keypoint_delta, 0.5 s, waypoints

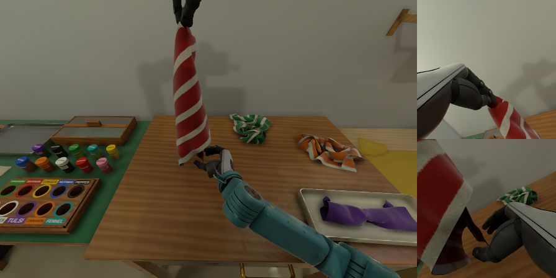R -19 386 339, -75 41 52, 57 0 82, 42, tips 15 18 124, 21 75 125, 4 75 125. L -43 27 370, -21 82 53, 30 57 -77, 0, tips 12 -47 123, 21 -43 123, 5 -53 126. Base. Head 0 42. Camera 1309, 0 67 74, 100 0 0

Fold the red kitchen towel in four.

R500500500506500508495500492t500505500i500495500m500495500 L500500500t507474487i497516491m500512494
